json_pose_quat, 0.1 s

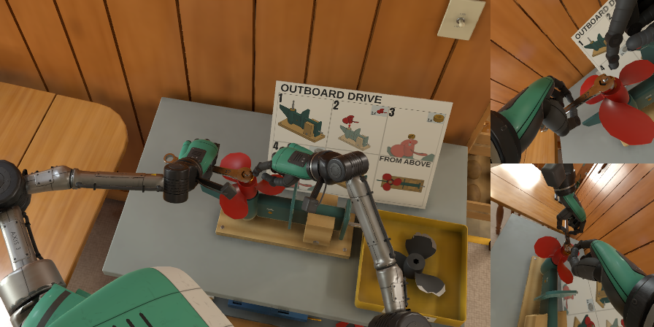R 552 9 248, 2 17 -99, 15 97 17, 0, tips 32 78 94, 26 101 124, 6 41 64, -10 38 59, -22 37 55. L 539 174 213, 21 4 -98, -97 -14 -21, 5, tips 18 -32 106, 18 -59 109, 6 -45 63, -10 -42 56, -22 -42 51. Base. Camera -72 -208 1417, 47 22 -86, 42 -91 -1
{"right": {"position": [0.552, 0.009, 0.248], "rotation": [0.004, 0.074, 0.994, 0.086], "gripper": 0.000, "thumb": [0.032, 0.078, 0.094], "index": [0.026, 0.101, 0.124], "middle": [0.006, 0.041, 0.064], "ring": [-0.010, 0.038, 0.059], "little": [-0.022, 0.037, 0.055]}, "left": {"position": [0.539, 0.174, 0.213], "rotation": [0.082, -0.753, 0.649, -0.067], "gripper": 0.005, "thumb": [0.018, -0.032, 0.106], "index": [0.018, -0.059, 0.109], "middle": [0.006, -0.045, 0.063], "ring": [-0.010, -0.042, 0.056], "little": [-0.022, -0.042, 0.051]}, "base": [0.000, 0.000, 0.000]}

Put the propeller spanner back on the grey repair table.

{"right": {"position": [0.568, -0.003, 0.283], "rotation": [0.004, 0.075, 0.994, 0.084], "thumb": [0.033, 0.078, 0.094], "index": [0.029, 0.109, 0.122], "little": [-0.022, 0.038, 0.055]}, "left": {"position": [0.536, 0.183, 0.214], "rotation": [0.082, -0.754, 0.648, -0.067], "gripper": 0.000, "thumb": [0.018, -0.035, 0.104], "index": [0.020, -0.051, 0.104]}}
